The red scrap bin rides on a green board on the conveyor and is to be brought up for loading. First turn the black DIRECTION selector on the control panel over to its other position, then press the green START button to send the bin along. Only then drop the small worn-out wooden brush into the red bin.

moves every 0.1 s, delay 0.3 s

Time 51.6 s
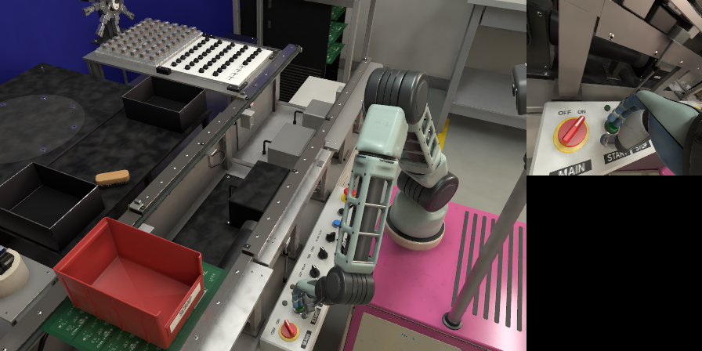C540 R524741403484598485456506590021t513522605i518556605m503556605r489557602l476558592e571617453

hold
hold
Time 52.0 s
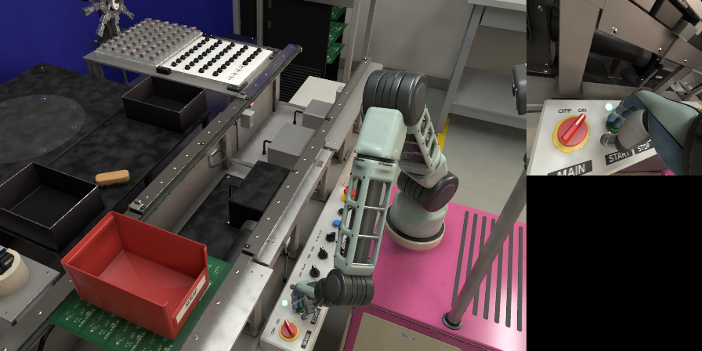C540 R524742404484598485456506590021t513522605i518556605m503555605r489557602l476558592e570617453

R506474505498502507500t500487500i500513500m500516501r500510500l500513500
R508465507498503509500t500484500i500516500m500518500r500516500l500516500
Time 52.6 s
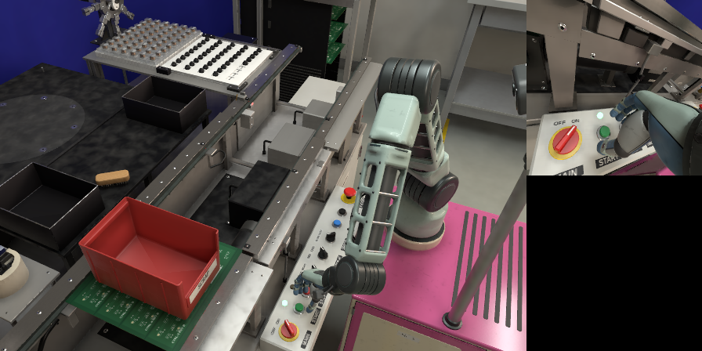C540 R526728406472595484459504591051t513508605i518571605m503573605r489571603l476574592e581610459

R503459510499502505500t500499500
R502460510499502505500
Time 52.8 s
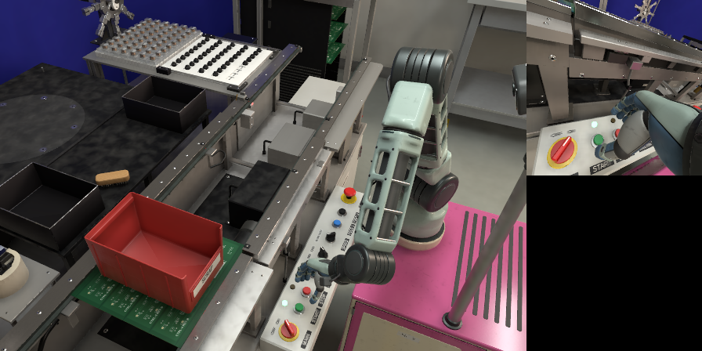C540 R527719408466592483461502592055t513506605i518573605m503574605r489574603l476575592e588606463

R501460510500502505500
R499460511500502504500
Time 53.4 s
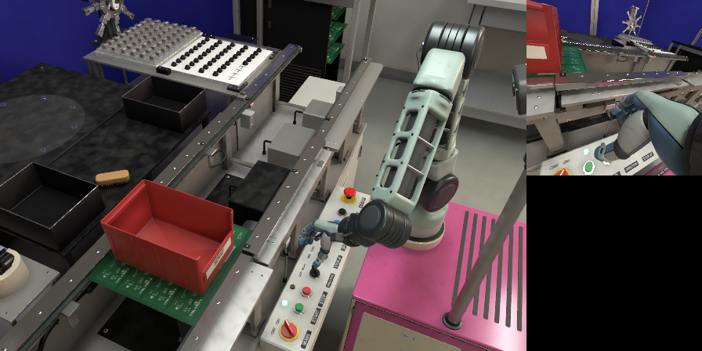C540 R527692415456588483465500594055t512505605i518573605m503573605r489574603l476575592e606599476

R491462514500501502500
R490462514500501502500
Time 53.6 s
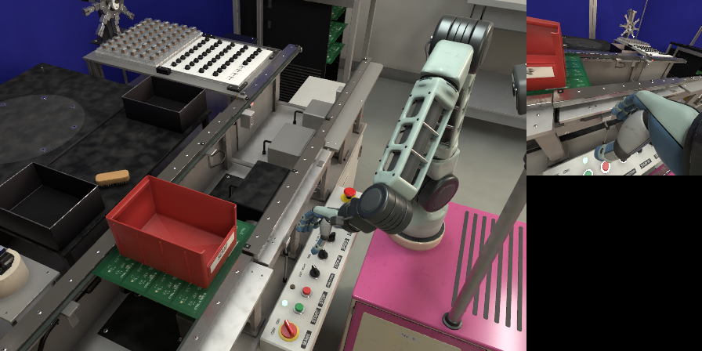C540 R525684418454587483465500594055t512505605i518573605m503573605r489574603l476575592e611598480

R489463515500501502500
R488464515500501502500
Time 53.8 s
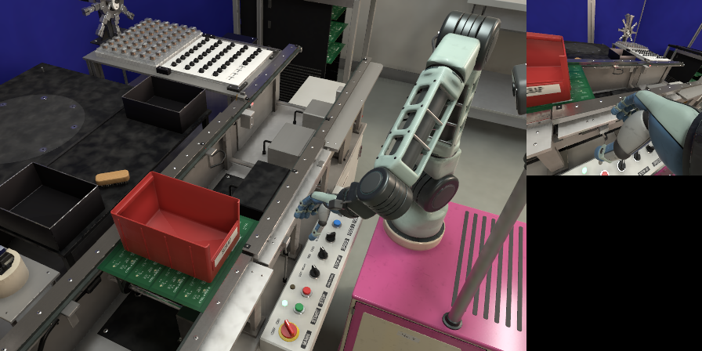C540 R523676421453587483466499594055t512505605i518573605m503573605r489574603l476575592e615597483

R486464515
R485465516501501501500
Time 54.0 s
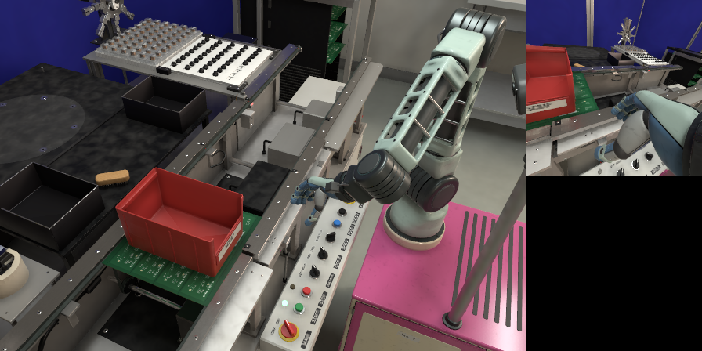C540 R521668425452586484466499594055t512505605i518573605m503573605r489574603l476575592e618597485

R485466518
R483469521
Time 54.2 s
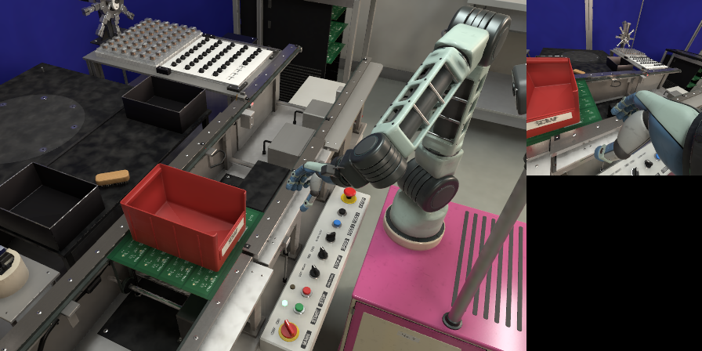C540 R517660428451586484467499594055t512505605i518573605m503573605r489574603l476575592e620597486

R481474523
R476482524
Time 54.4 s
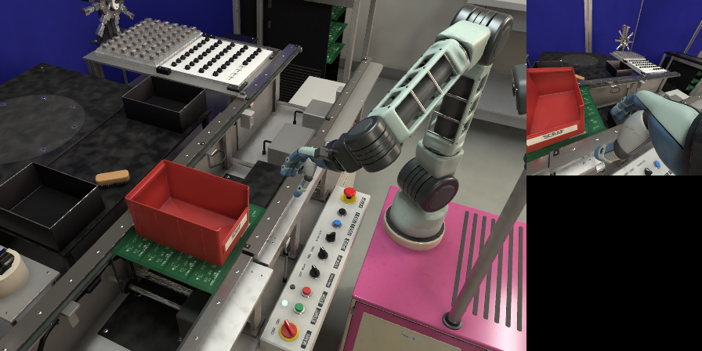C540 R514652432450586485468498595055t512505605i518573605m503573605r489574603l476575592e621597487

R472488525
R469494524501501501500
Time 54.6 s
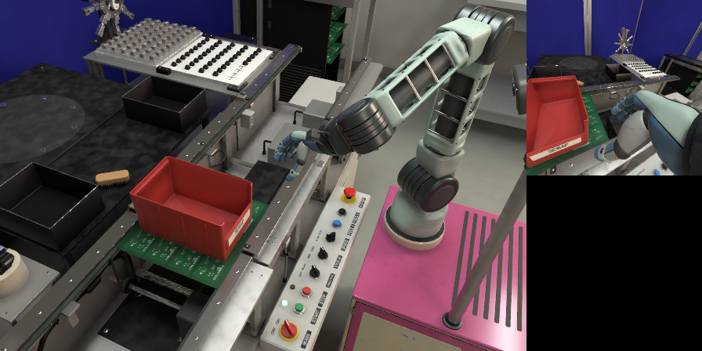C540 R509646437451586485468498595055t512505605i518573605m503573605r489574603l476575592e622597488

R467497523
R466498523
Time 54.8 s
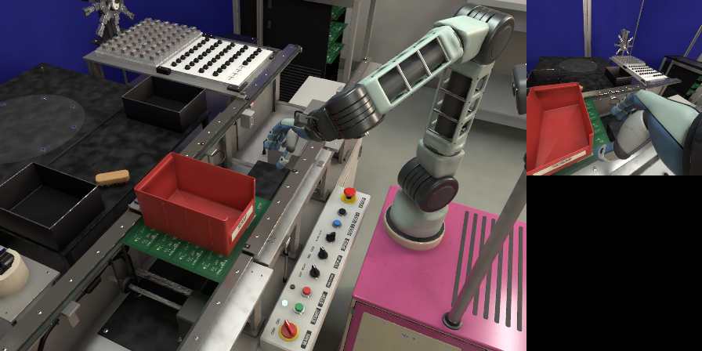C540 R503644443451586485468498595055t512505605i518573605m503573605r489574603l476575592e620597488

R466498523
R466499521
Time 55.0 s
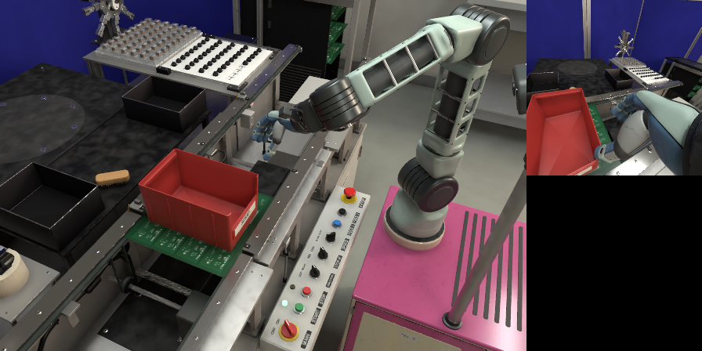C540 R495643448450585486469497595055t512505605i518573605m503573605r489574603l476575592e617597487

R465499521500501501500
R465499521
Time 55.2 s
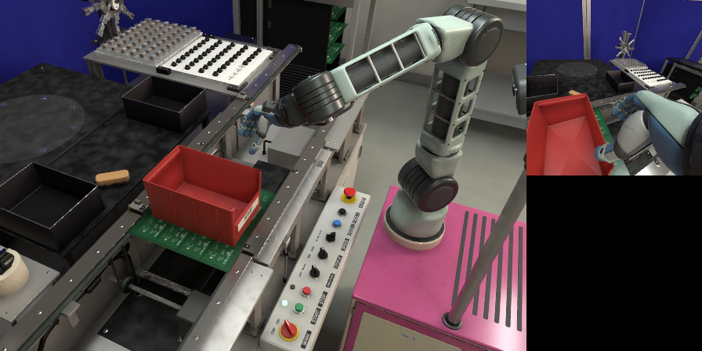C540 R488643453450586486469497595055t512505605i518573605m503573605r489574603l476575592e613597487

R465500520
R465500520500501500500
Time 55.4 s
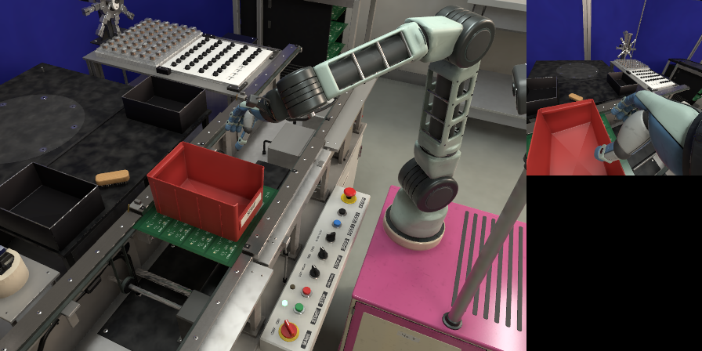C540 R480643458450585486469497595055t512505605i518573605m503573605r489574603l476575592e607598486

R465499520e473506495
R465499520500501500500
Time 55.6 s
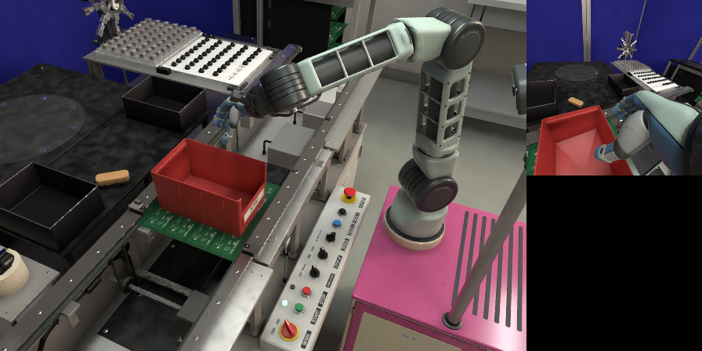C540 R472643462450585487469497595055t512505605i518573605m503573605r489574603l476575592e602599486

R465500519
R465500520500501501500
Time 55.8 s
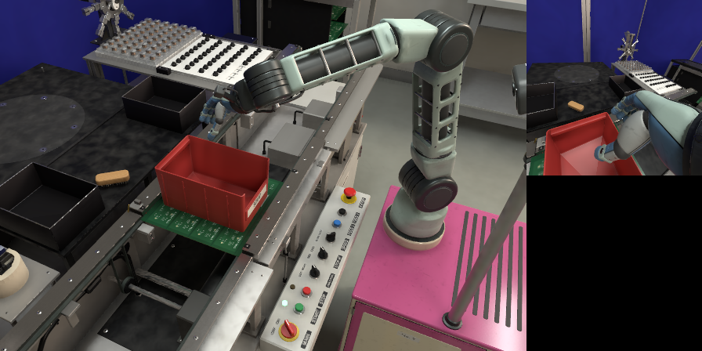C540 R464643467450586487470497595055t512505605i518573605m503573605r489574603l476575592e596600485

R465500520500501501500
R465500519500501500500
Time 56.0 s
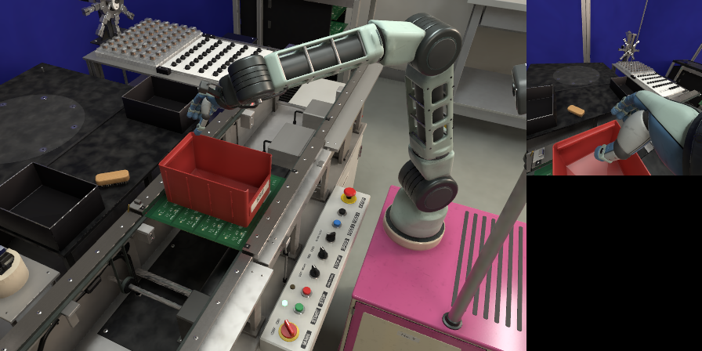C540 R456644471450586487471497596055t512505605i518573605m503573605r489574603l476575592e589602484

R465500519500502500500
R465500519
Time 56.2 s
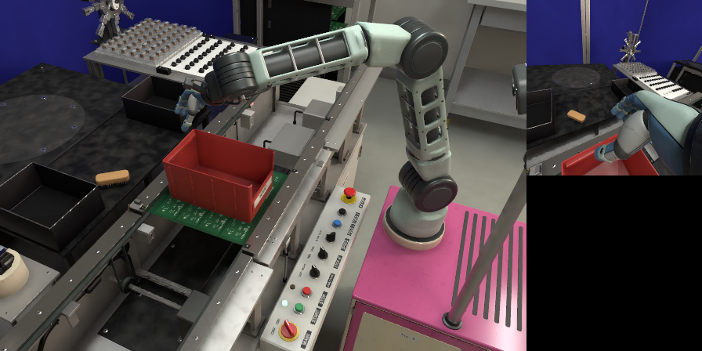C540 R448644475450586487471497596055t512505605i518573605m503573605r489574603l476575592e582604484

R465500519500501500500
R465500519500501500500
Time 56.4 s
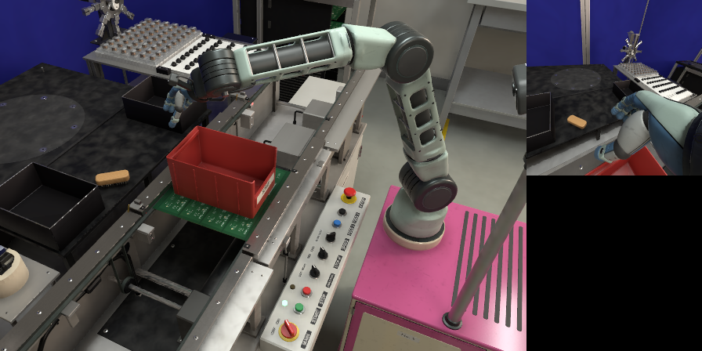C540 R440644479450586488473497596055t512505605i518573605m503573605r489574603l476575592e575607484

R464500519500502500500
R465500519
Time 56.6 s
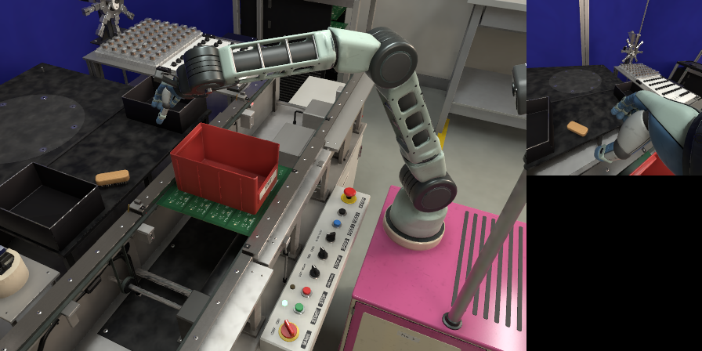C540 R432644484450586488473498596055t512505605i518573605m503573605r489574603l476575592e567611485

R465500519501502500500e462528500
R465500519
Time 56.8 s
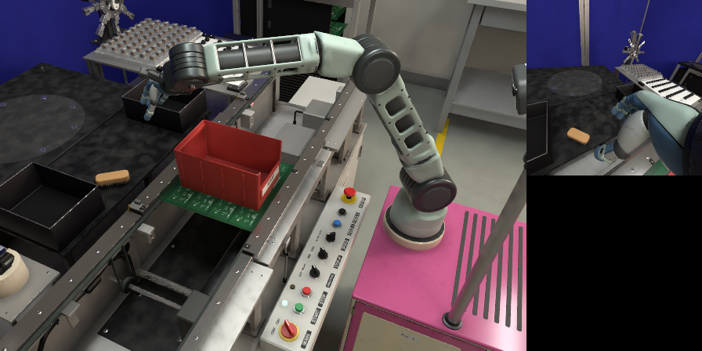C540 R423645488450586489475498597055t512505605i518573605m503573605r489574603l476575592e558616486

R467500515500501500500
R473500516500502500500
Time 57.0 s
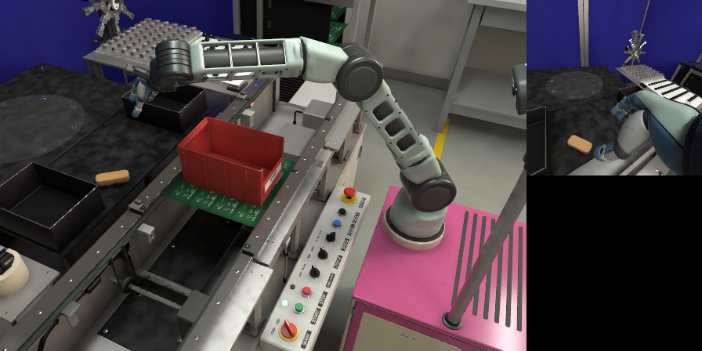C540 R415645493451586490476497597055t512505605i518573605m503573605r489574603l476575592e550623486

R479500511
R489499506
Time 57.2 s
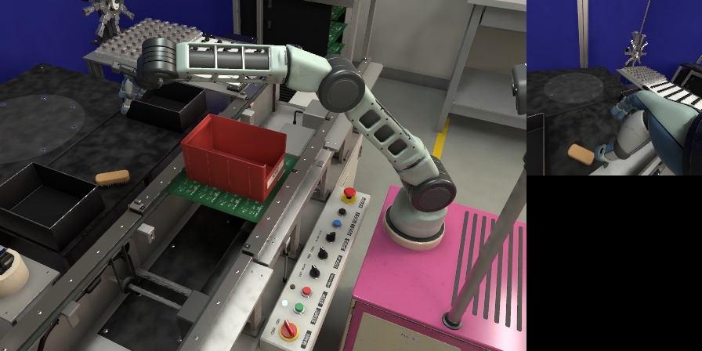C540 R408645496451587491477497597055t512505605i518573605m503573605r489574603l476575592e541631487

hold
hold
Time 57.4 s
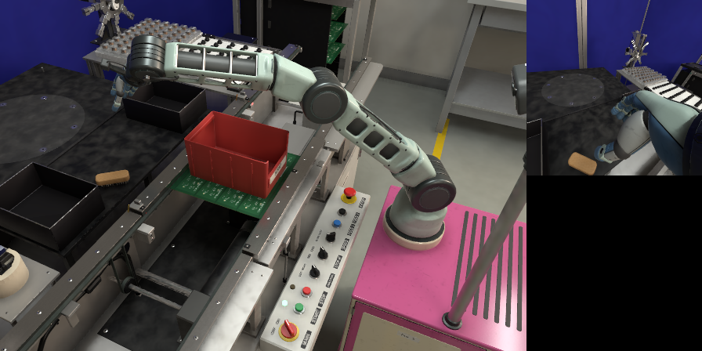C540 R403646498451587491478497597055t512505605i518573605m503573605r489574603l476575592e533639487

R501498500
hold
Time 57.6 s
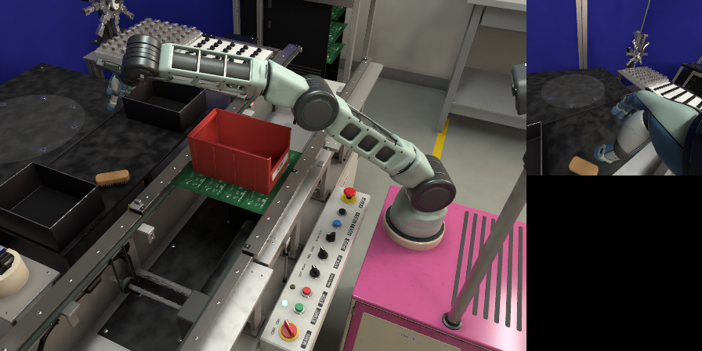C540 R402646499451587491478497597055t512505605i518573605m503573605r489574603l476575592e532641487

hold
hold
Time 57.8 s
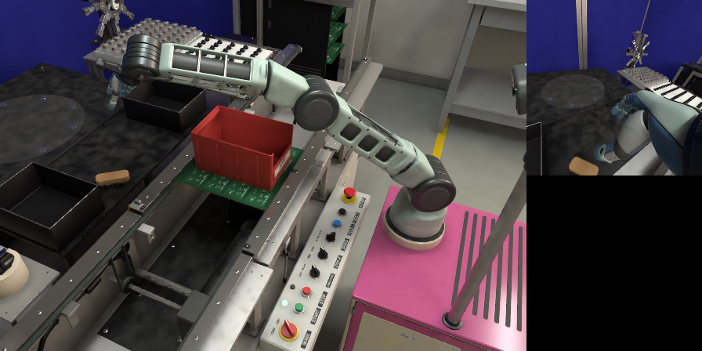C540 R402646499451587491478497598055t512505605i518573605m503573605r489574603l476575592e532641487

hold
R502498500
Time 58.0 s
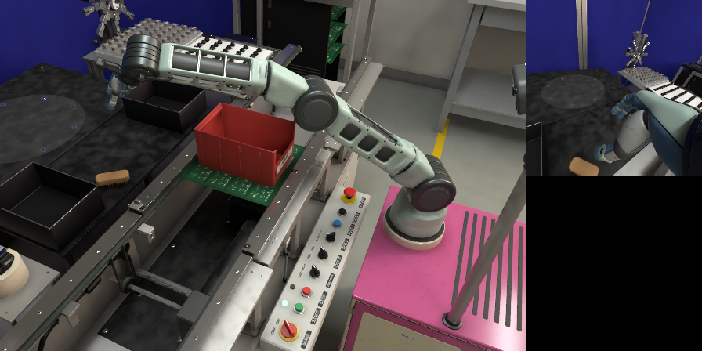C540 R402646499451587491478497597055t512505605i518573605m503573605r489574603l476575592e532641487

R502497500
hold
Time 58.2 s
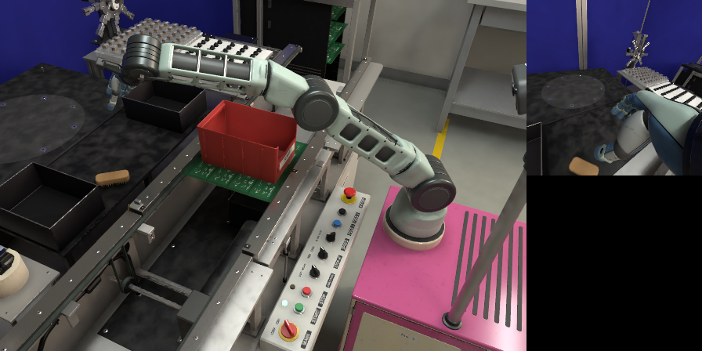C540 R402646499451587491478497597055t512505605i518573605m503573605r489574603l476575592e532641487

hold
hold
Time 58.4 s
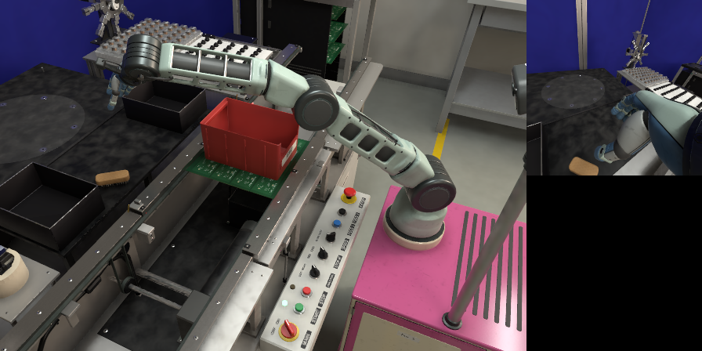C540 R402645499451587491478497598055t512505605i518573605m503573605r489574603l476575592e532641487

hold
hold
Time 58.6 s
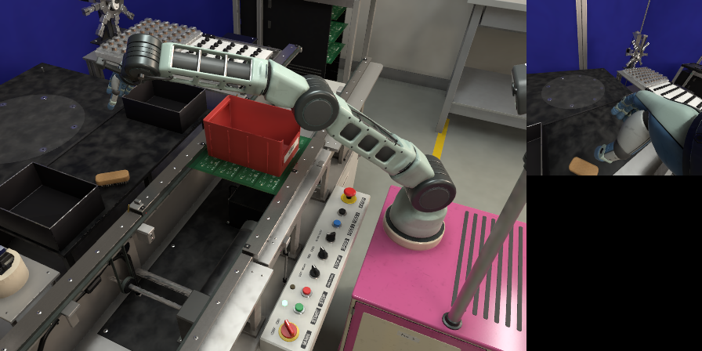C540 R402645499451587491478497598055t512505605i518573605m503573605r489574603l476575592e532641487

hold
hold
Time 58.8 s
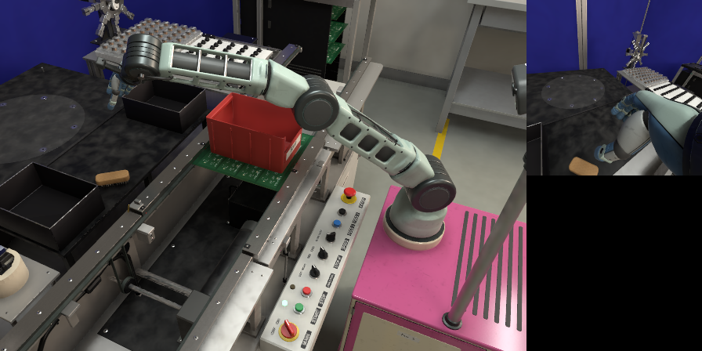C540 R402645499451587491478497597055t512505605i518573605m503573605r489574603l476575592e532641487

hold
hold
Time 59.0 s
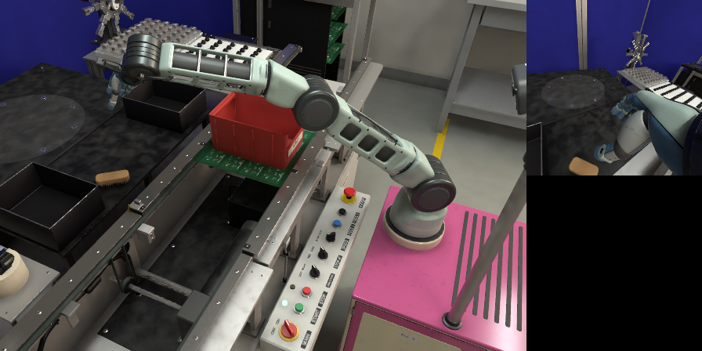C540 R402645499451587491478497597055t512505605i518573605m503573605r489574603l476575592e532641487

hold
hold
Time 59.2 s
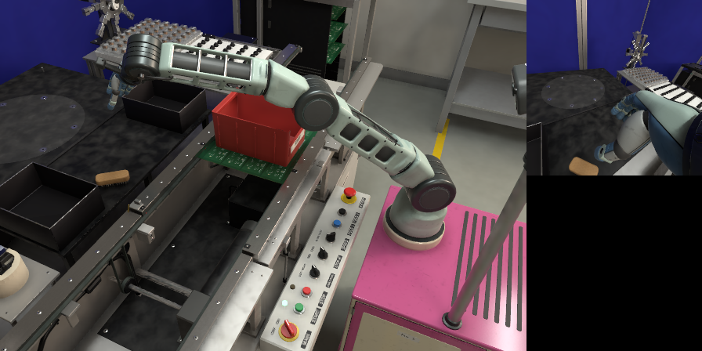C540 R402645499451587491478497598055t512505605i518573605m503573605r489574603l476575592e532641487

hold
hold
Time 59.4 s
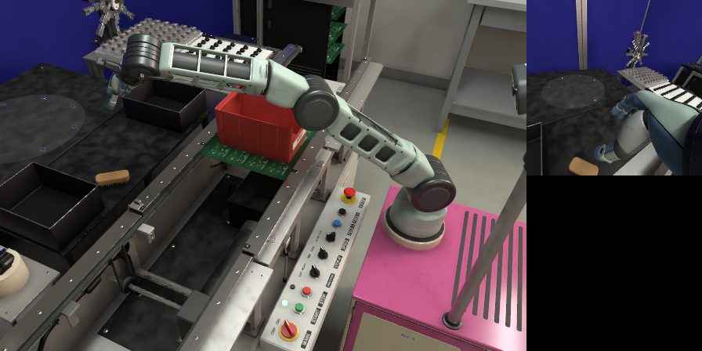C540 R402645499451587491478497598055t512505605i518573605m503573605r489574603l476575592e532641487

hold
hold
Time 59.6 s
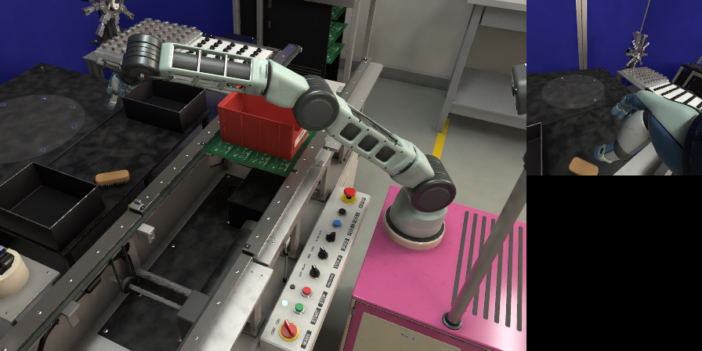C540 R402645499451587491478497597055t512505605i518573605m503573605r489574603l476575592e532641487

hold
hold
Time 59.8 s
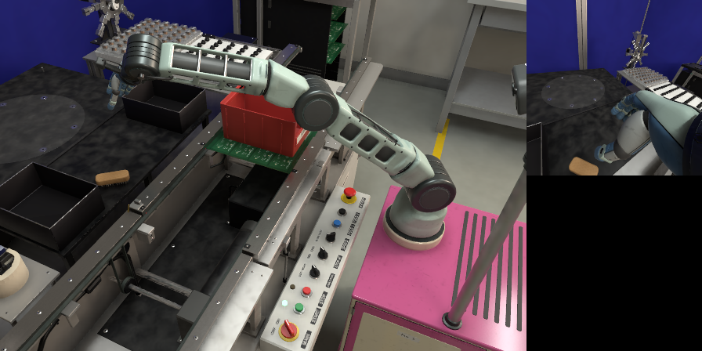C540 R402645499451587491478497598055t512505605i518573605m503573605r489574603l476575592e532641487

hold
hold
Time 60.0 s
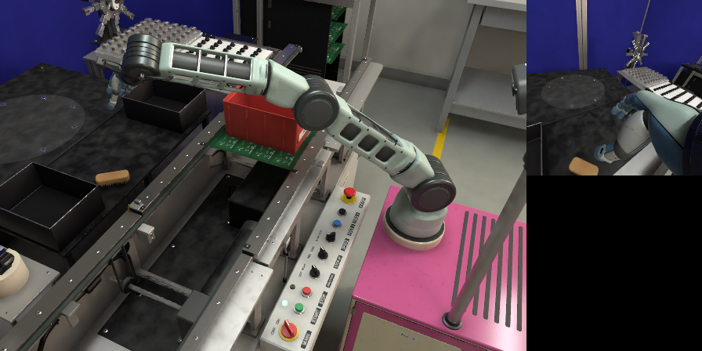C540 R402645499451587491478497597055t512505605i518573605m503573605r489574603l476575592e532641487

hold
hold
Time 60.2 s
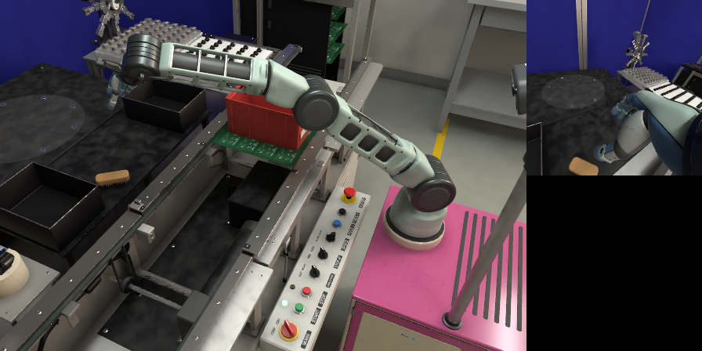C540 R402645499451587491478497598055t512505605i518573605m503573605r489574603l476575592e532641487

hold
hold
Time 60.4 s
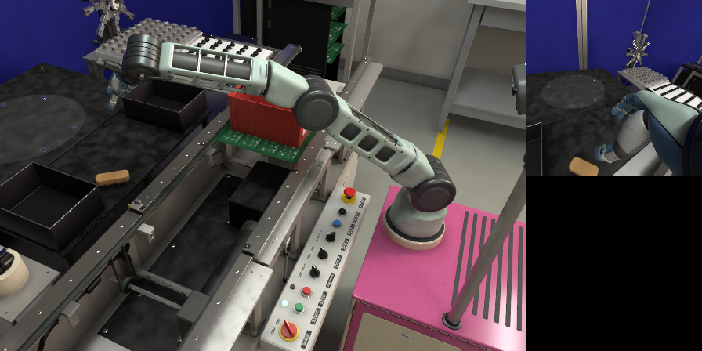C540 R402645499451587491478497597055t512505605i518573605m503573605r489574603l476575592e532641487

hold
hold
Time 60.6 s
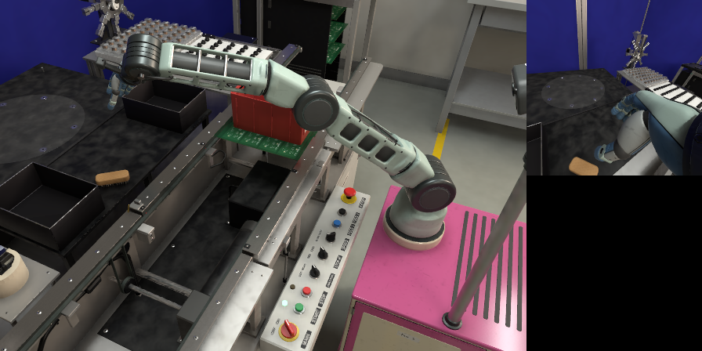C540 R402645499451587491478497598055t512505605i518573605m503573605r489574603l476575592e532641487

hold
R499513499
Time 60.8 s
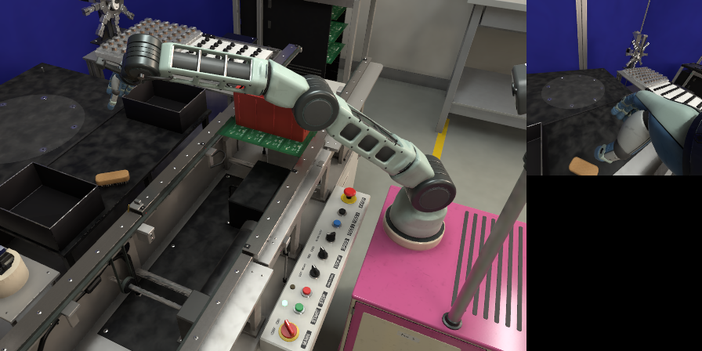C540 R402645499451587491478497597055t512505605i518573605m503573605r489574603l476575592e532641487

R496528497
R494538496
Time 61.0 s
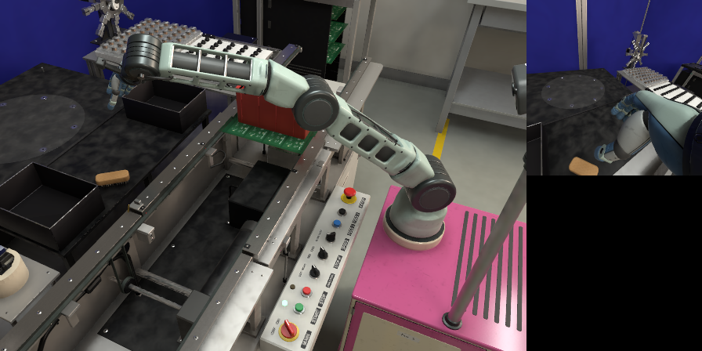C540 R402645499451587491478497598055t512505605i518573605m503573605r489574603l476575592e532641487

R493543496
R493546496500499500500e500501496
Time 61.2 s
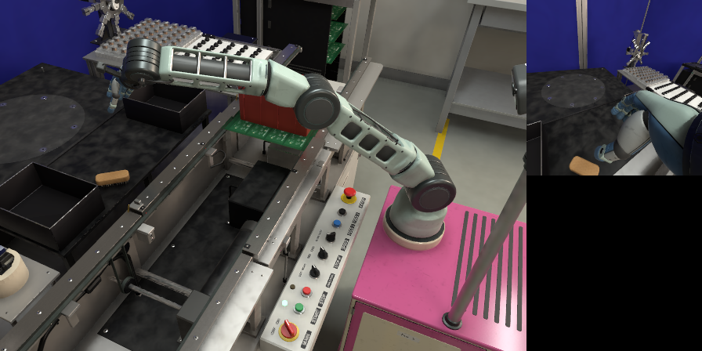C540 R401652498451587491478497597055t512505605i518573605m503573605r489574603l476575592e533639487

R493546495
R493545495
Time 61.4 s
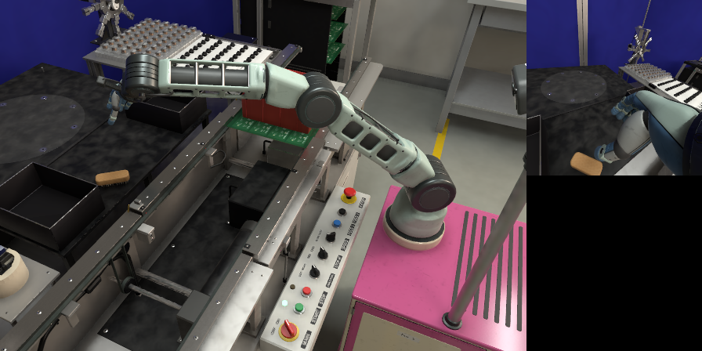C540 R399661498451587491478497598055t512505605i518573605m503573605r489574603l476575592e533639487

R493547495
R492547496500499500500
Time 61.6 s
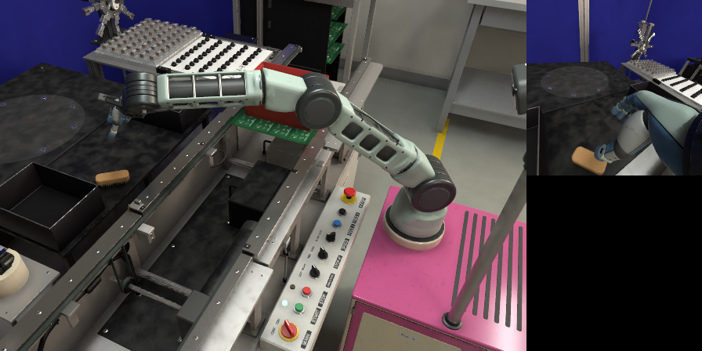C540 R397672497451587491477497597055t512505605i518573605m503573605r489574603l476575592e533640486

R493544496
R493540497e490514493
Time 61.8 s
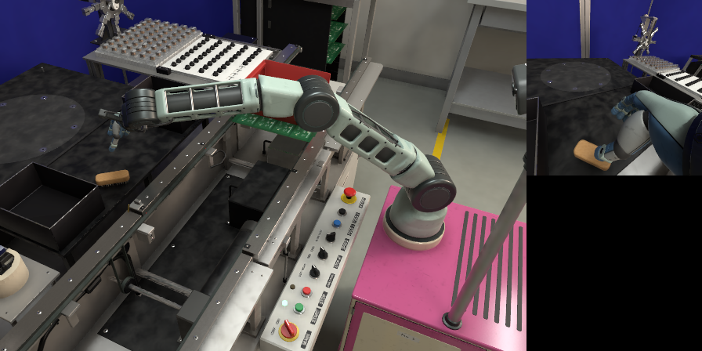C540 R395683496451587491477497597055t512505605i518573605m503573605r489574603l476575592e531642486

R494534497
R495526499
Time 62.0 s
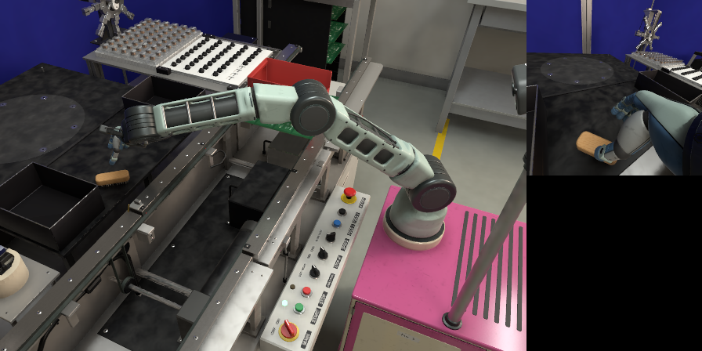C540 R394693495451587491476497597055t512505605i518573605m503573605r489574603l476575592e529645485

R497518500
R499509499
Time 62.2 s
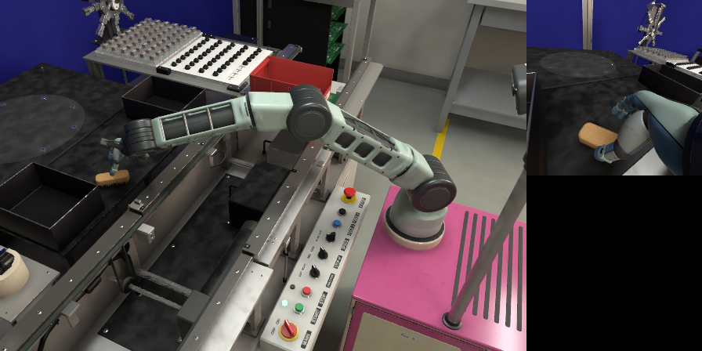C540 R392701494451587491476497597055t512505605i518573605m503573605r489574603l476575592e527648483

hold
hold
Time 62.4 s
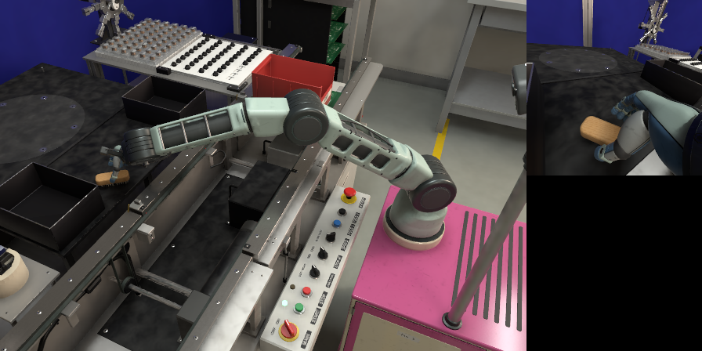C540 R391706494451587491476497597055t512505605i518573605m503573605r489574603l476575592e526650483

hold
hold
